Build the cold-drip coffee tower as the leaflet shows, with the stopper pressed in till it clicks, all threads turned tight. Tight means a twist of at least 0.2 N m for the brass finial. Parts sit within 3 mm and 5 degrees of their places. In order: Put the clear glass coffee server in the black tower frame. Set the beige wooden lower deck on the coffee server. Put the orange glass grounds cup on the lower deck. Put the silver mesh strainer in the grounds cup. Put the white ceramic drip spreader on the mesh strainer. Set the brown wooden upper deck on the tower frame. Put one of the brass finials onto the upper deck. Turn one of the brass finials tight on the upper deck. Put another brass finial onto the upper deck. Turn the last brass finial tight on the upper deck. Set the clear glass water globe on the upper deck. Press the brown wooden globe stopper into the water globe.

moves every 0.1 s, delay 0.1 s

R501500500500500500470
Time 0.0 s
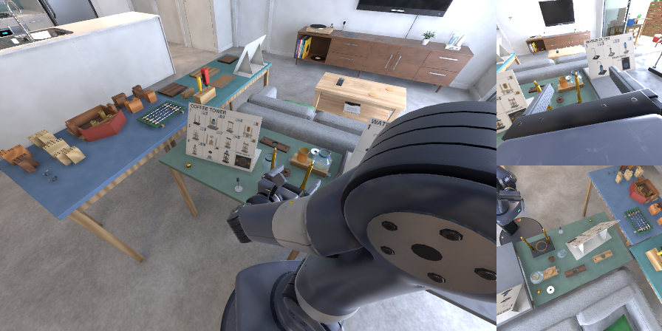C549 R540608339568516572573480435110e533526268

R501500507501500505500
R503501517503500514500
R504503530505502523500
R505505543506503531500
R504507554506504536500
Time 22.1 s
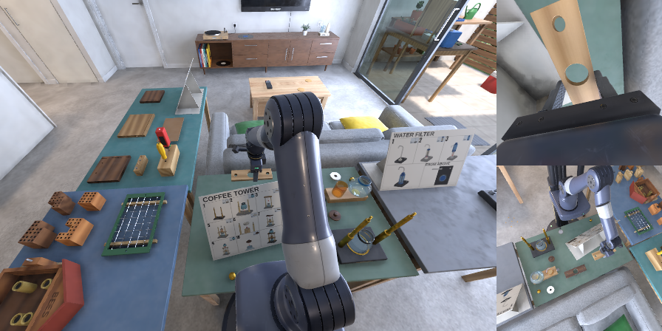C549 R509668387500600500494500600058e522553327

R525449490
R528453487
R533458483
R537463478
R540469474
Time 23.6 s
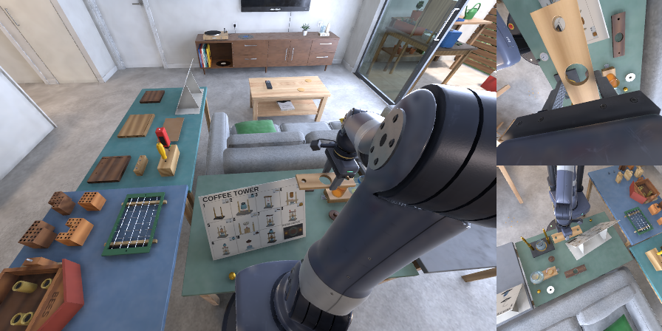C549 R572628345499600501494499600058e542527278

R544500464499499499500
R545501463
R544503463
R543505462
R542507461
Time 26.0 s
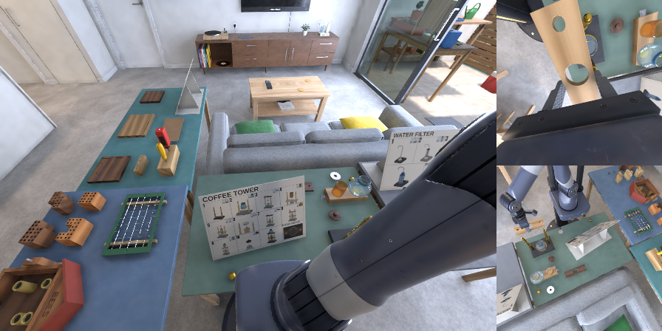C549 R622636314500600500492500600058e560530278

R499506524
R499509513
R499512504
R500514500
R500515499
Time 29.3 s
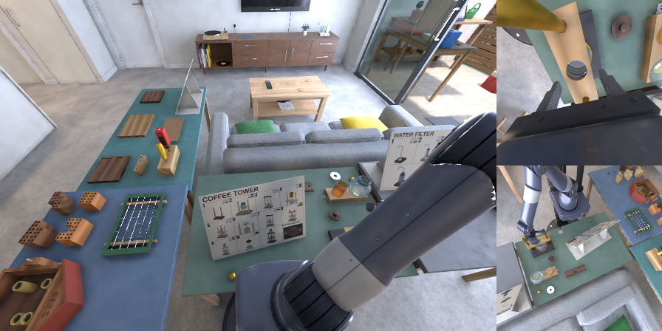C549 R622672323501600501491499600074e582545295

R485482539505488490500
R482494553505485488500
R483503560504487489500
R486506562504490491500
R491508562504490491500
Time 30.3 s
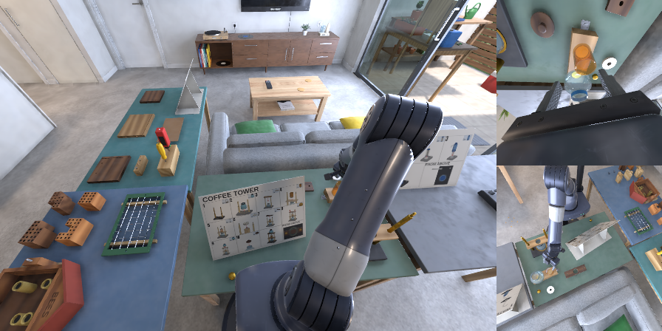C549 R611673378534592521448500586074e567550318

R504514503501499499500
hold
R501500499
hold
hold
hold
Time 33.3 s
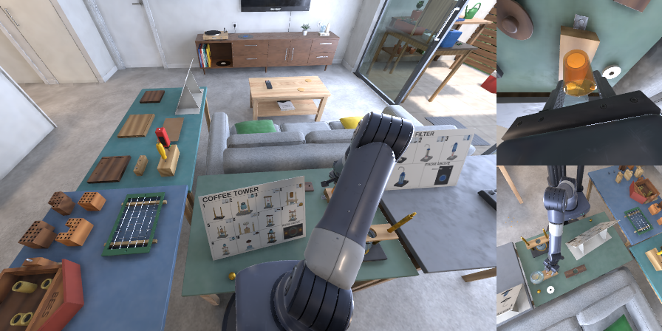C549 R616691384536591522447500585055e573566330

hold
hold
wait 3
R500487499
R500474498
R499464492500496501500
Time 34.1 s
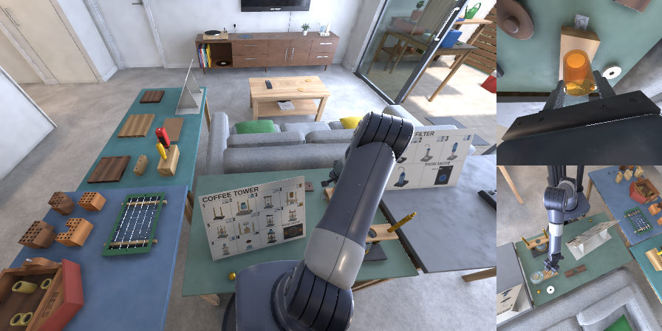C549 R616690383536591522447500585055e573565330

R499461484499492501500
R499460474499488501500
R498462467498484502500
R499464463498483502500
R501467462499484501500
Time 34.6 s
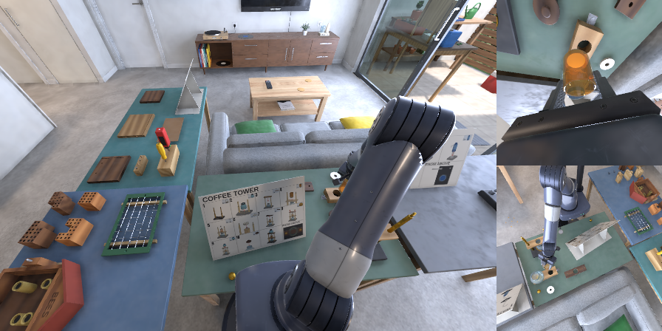C549 R616670374529592526433500574055e570549314

R503471459500485501500
R505475457500486501500
R507479453500486500500
R507485452500486500500
R505490452500485499500
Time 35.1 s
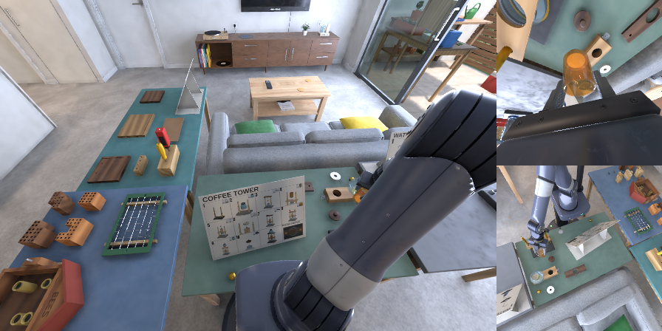C549 R618655351520592533415499553055e566536293

R503493454500483499500
R501496456501482499500
R500500459502482499500
R499507471501487499500
R499512484500492500500
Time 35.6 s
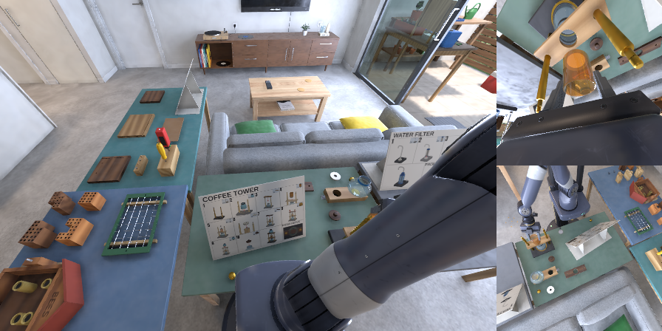C549 R620651327510591541403499525055e566532279

R499510494
hold
hold
hold
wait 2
R499500501
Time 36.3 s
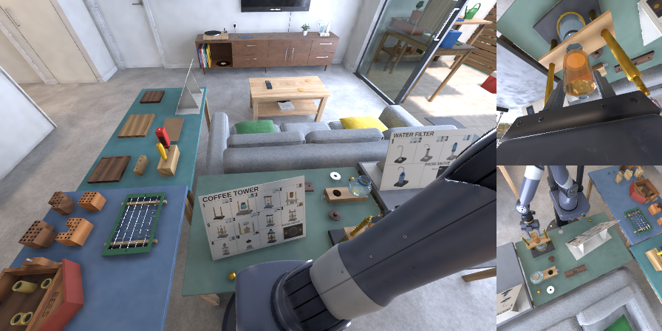C549 R619655323507591541402499519055e569533279

hold
hold
hold
R500505500500500499500
R499511500
R499512500
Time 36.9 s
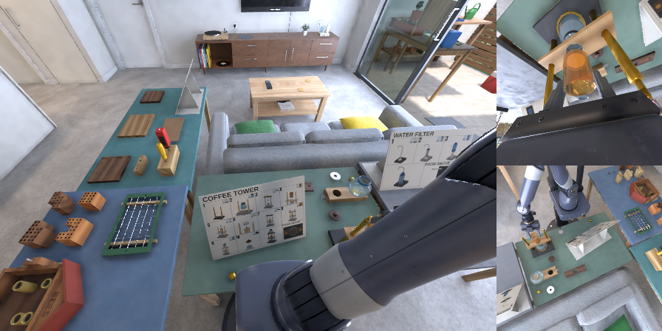C549 R619657323508591541402500519055e570534279

R500511500
R500511500
R499510499
R499510499
R500509500
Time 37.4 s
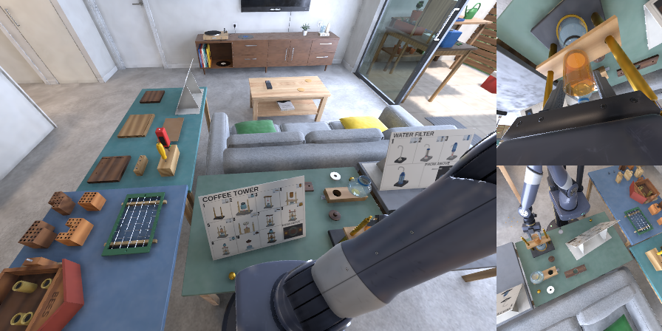C549 R619663323508591541402500519055e575536281

R500505500
hold
R500501500500500500500
hold
hold
R500502500500500500517
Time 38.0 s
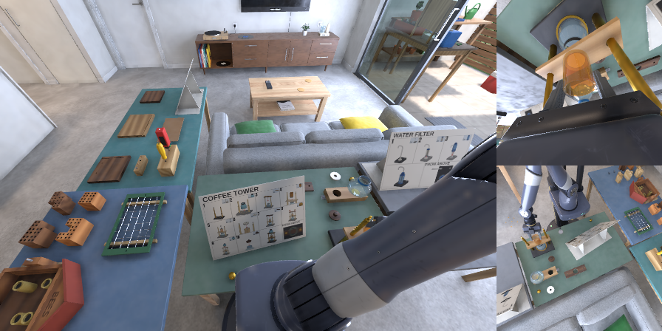C549 R619665323508591542402500519055e577537282

hold
hold
hold
hold
hold
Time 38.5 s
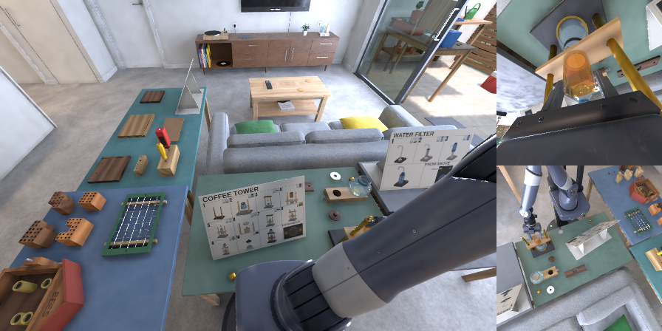C549 R619665323508591542402500519064e577537282

hold
hold
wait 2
R499489496
R498478490
R496470482
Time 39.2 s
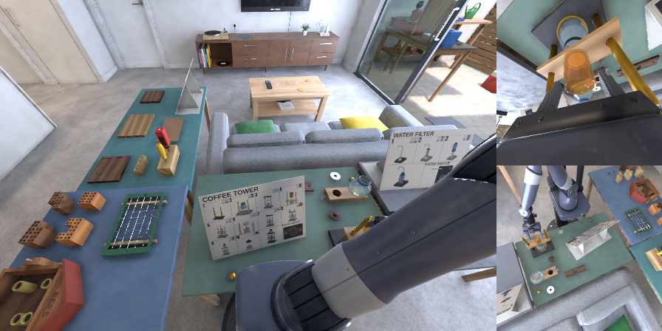C549 R619662322508591542402500519072e575537281

R495467475
R487474468
R476485466
R464503478
R456517491
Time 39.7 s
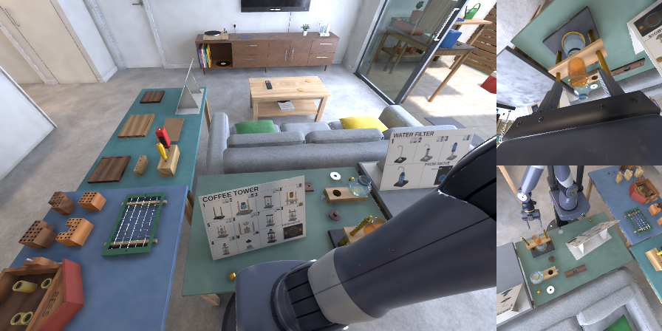C549 R611650307508590542402500519072e559529271

R455522498
R459521499
R468516499
R478511500
R489506500
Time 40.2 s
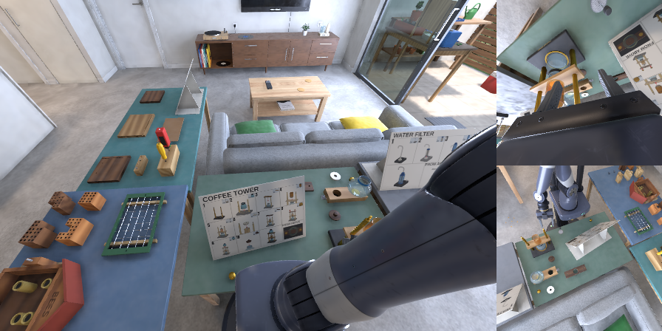C549 R591660306508591542402500519072e555528271

hold
hold
hold
B499498500
B495491500
B490481500
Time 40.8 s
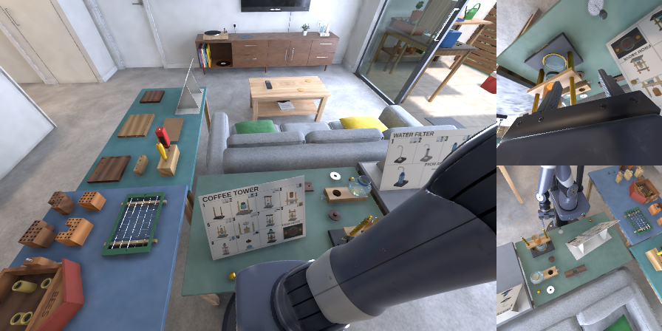C549 R589661305508591541402500519072e556528271

B485470500
B480460500
B476453500
B473449500
B471445500
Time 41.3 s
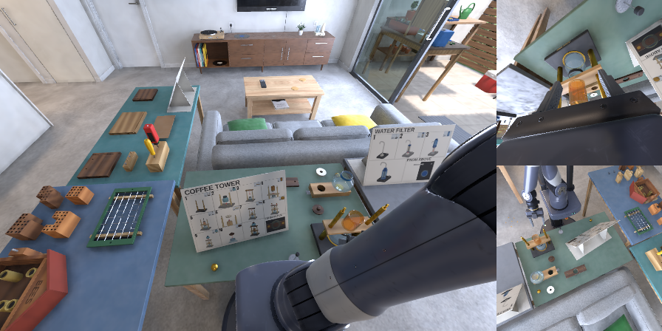C549 R589661305508591541402500519072e553528272

B470443500
B470442500
B472446500
B474450500
B477456500
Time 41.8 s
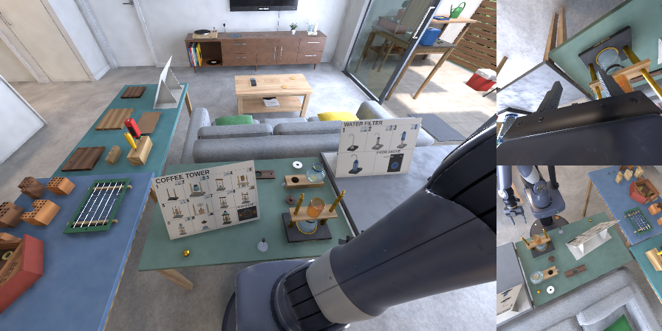C549 R589661306508591542402500519072e552528273

B480462500
B485471500
B491482500
B496492500
hold
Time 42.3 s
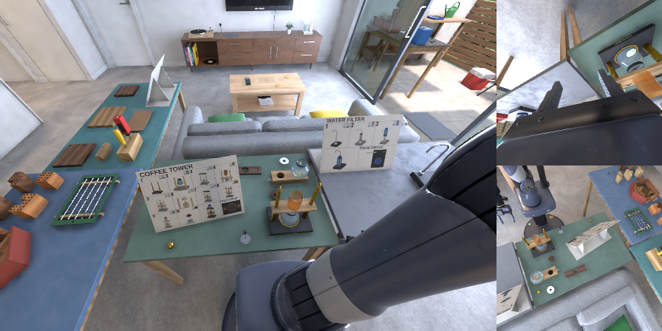C549 R589661306508591542402500519072e555528272

hold
hold
hold
R493494508500501500464
R485487517499502500500
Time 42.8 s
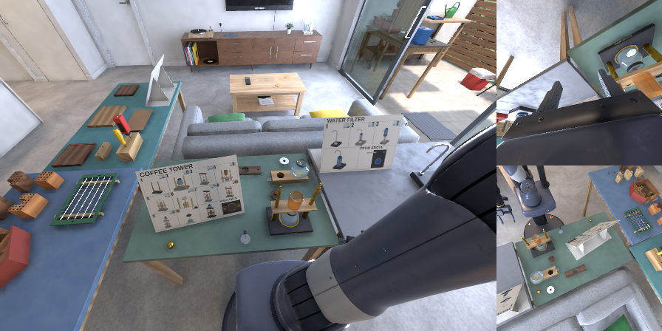C549 R589660306508591541402500519071e556528271

R477483522499503501500
R473482524499503501500
R472484522499503501500
R471485520499503501500
R471487517500502501500
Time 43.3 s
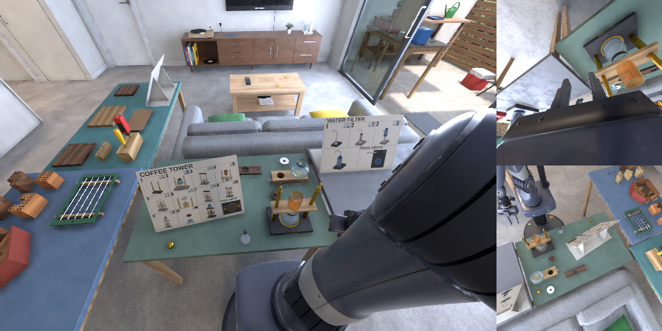C549 R575652318509592539403500524036e538526266

R470489515500502501500
R468491513500502501500
R468492512500502501500
R466493511499502501500
R465494510499502501500
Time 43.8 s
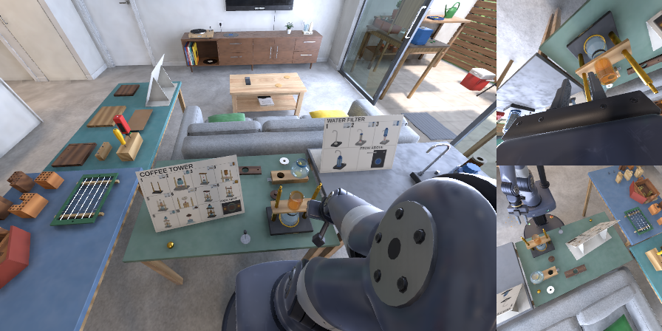C549 R559646325510592538404500528036e532527255

R463496509500502501500
R461498507500502501500
R459503506499502501500
R457508505499503501500
R455514503499504502500
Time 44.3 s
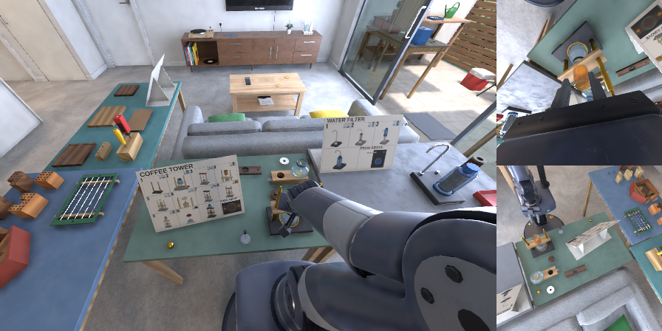C549 R538646329512593536405500532036e538527253

R453520500498504502500
R452526498498504501500
R451532495498505501500
R454537493498506502500
R457540491498506502500
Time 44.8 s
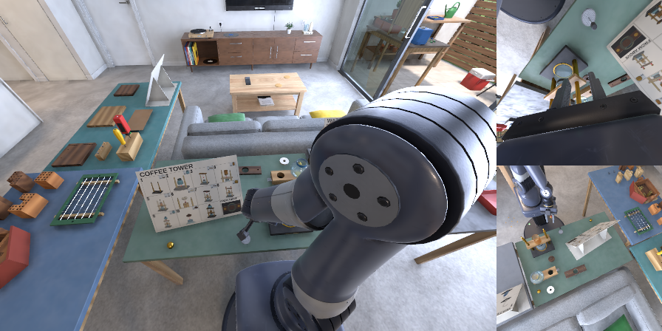C549 R512659328514594532408500540036e529527276

R462540491498505501500
R468540492498505501500
R481535497
R494526501499501501500
R501514501
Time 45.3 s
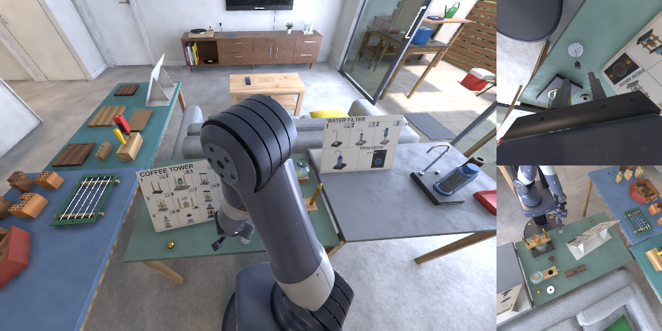C549 R496679325516594529412500547036e501539295

hold
R501500499
hold
R501501500
R503508502499501500500
R505516504
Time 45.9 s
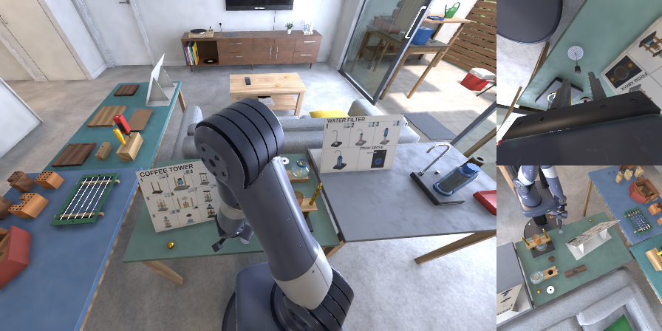C549 R496681325515595529412500547036e498542299

R505520505
R504520504
R503518503
R503515503
R502508502
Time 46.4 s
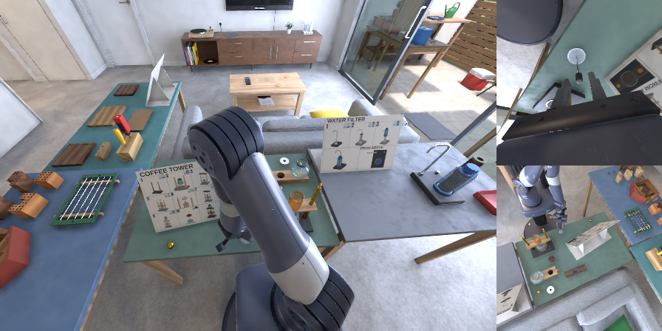C549 R498691327516595528412501548036e492551308

hold
R501500499
hold
hold
hold
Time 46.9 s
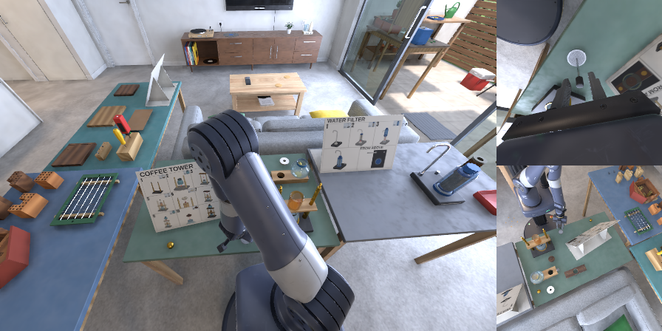C549 R498694328516595528412501548036e491553310

hold
R501499500
R502499500
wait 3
R501499500500500500464
hold
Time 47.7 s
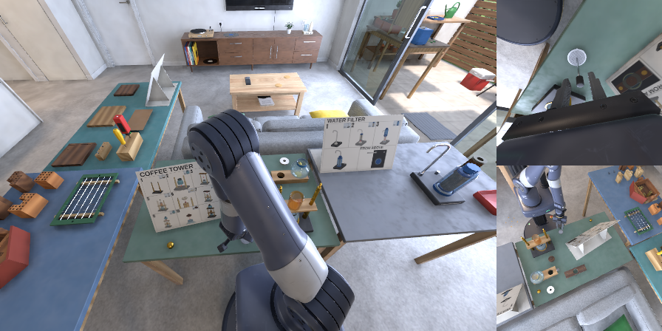C549 R499693328516595528412501548036e491553310

hold
hold
hold
hold
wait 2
R502487499
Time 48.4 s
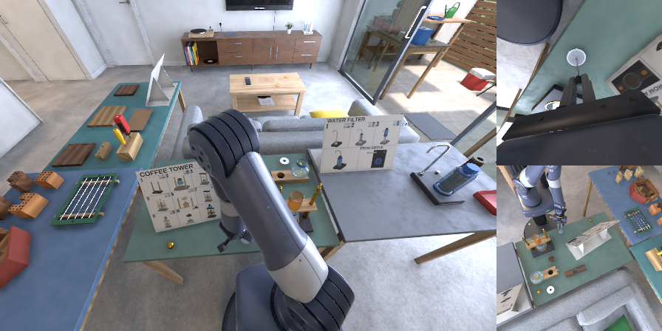C549 R499693328516595528412501548013e491553310

R505472500
R515461500500498500500
R526456501500497500500
R530456501500497500500
R531455502500497500500
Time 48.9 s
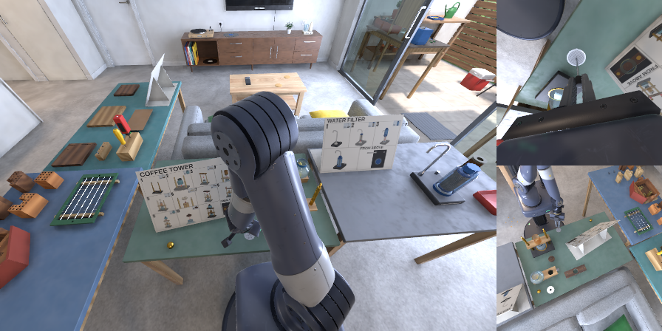C549 R504678328515595528411500546013e506539300

R531457502500496500500
R530458503499496499500
R531458505499496499500
R533457506500495499500
R536459509500494499500
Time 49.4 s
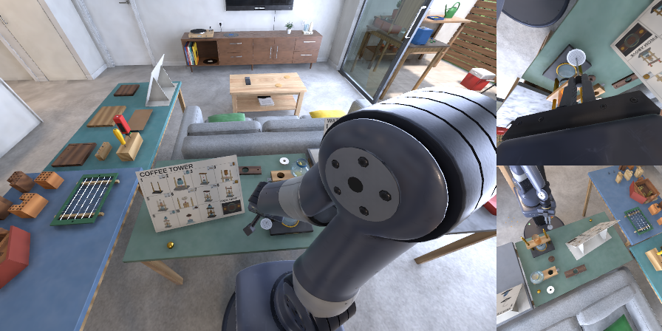C549 R521654330512595528408500540013e533527273

R538461513500493499500
R540466521500491499500
R539474527500489499500
R537483536500486499500
R531494538500486499500
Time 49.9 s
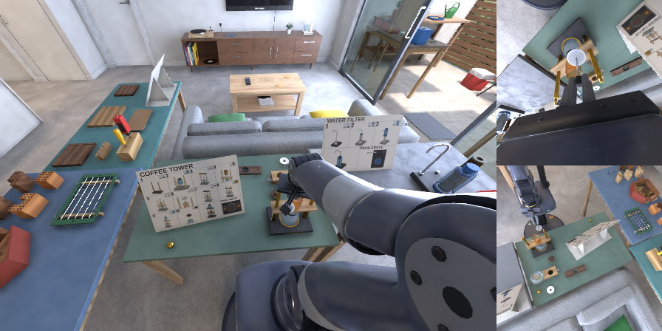C549 R540635339506595530403499525013e537527255

R520506529500489499500
R510513516501494499500
R504510507
R501504502500499500500
hold
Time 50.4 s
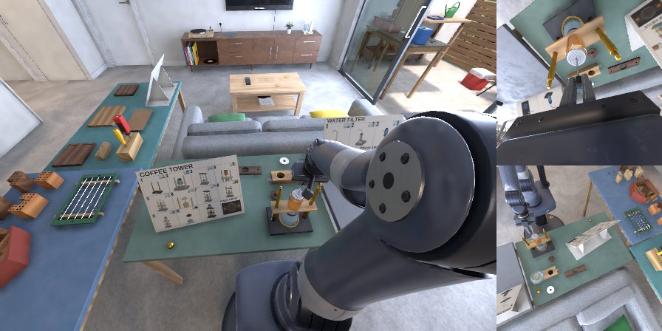C549 R550637351502595532400499509013e537526269

hold
hold
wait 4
R499506499
R498511499
R499513500
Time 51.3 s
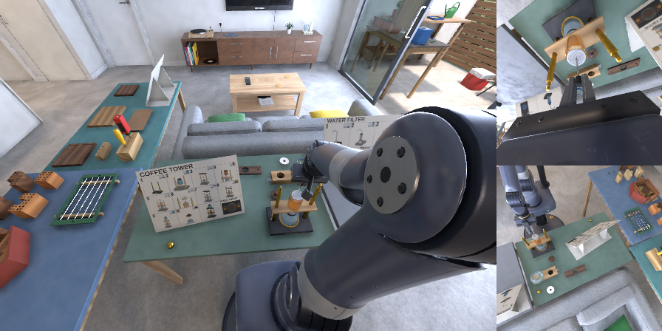C549 R549639351502595532400499509013e538526270

R500515500
R501520500
R501524500
R501525500
R500524499
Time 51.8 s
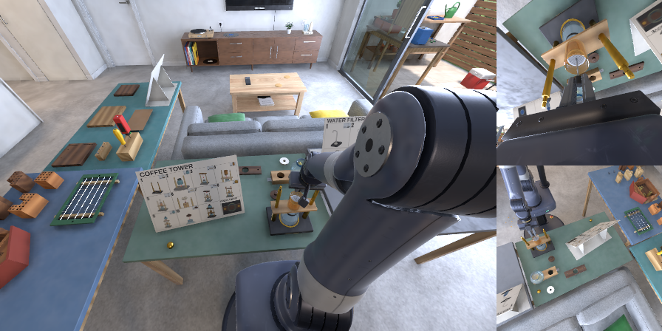C549 R549650351502595532400499509013e539527279

R500518499
R500512499
R500506500
hold
hold
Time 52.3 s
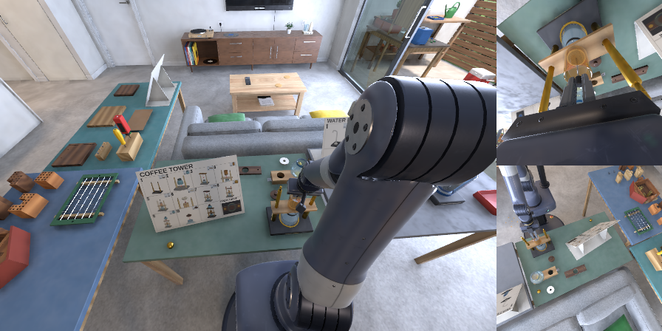C549 R549657351502595532400499509013e541529288

R500501500500500500516
hold
R501501500
hold
hold
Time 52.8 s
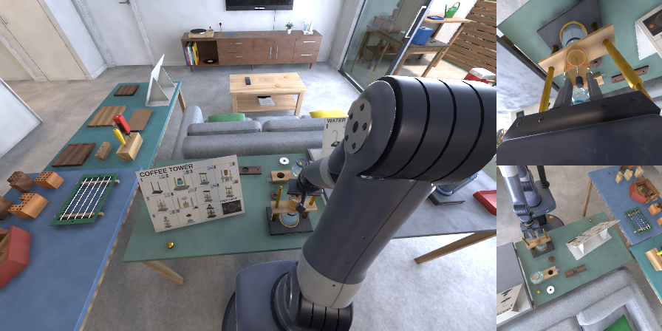C549 R549657351502595532400500509029e541529288

hold
R499487496
R500476496
R504480514
R508492537
R510502552
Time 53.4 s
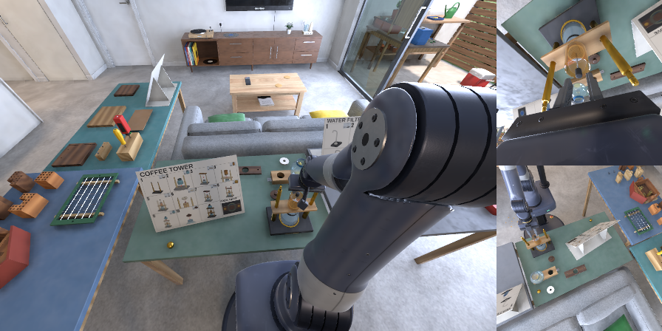C549 R550650353502595532400499509029e540528283

R510506556
R510508555
R510509551
R508508541
R505506527
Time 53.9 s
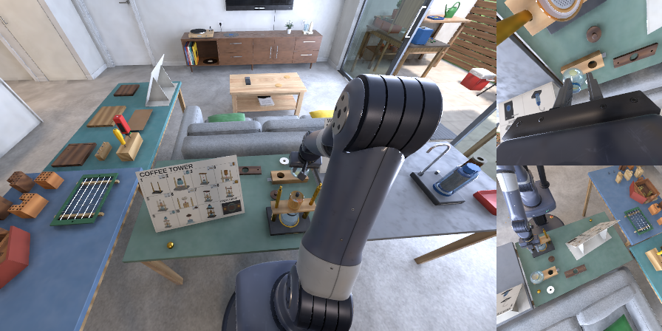C549 R555653382502595531400499509029e544536305

R502503514
hold
hold
hold
hold
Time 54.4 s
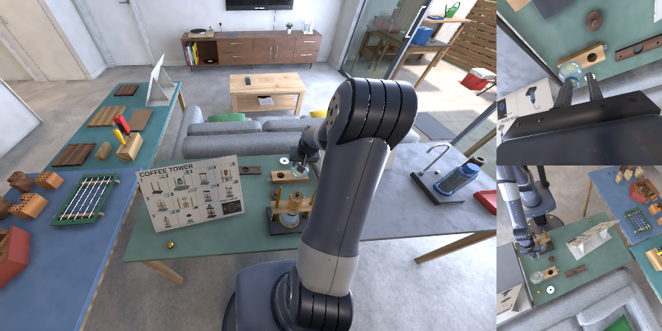C549 R556655389502595532400499509029e545540311

hold
R501499499
R501498499
hold
R500499499
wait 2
B503503500
B512510500
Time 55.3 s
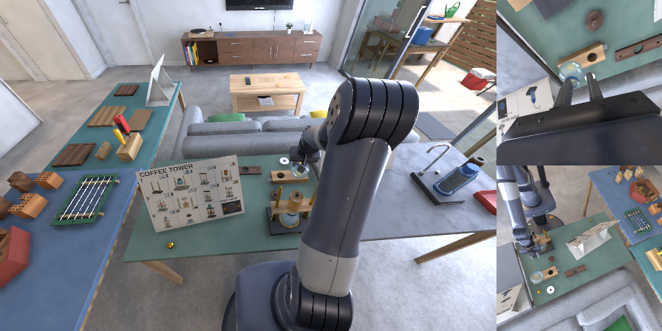C549 R556655389502595532400499509029e545539311

B524519500
B535528500
B540533500
B541534500
B537530500
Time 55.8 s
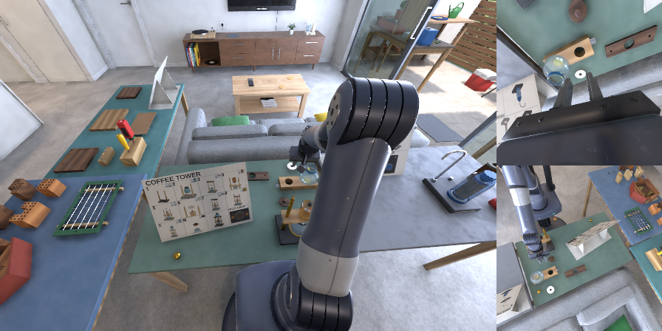C549 R556655389502595532400499509029e545539311

B528523500
B516513500
hold
hold
hold
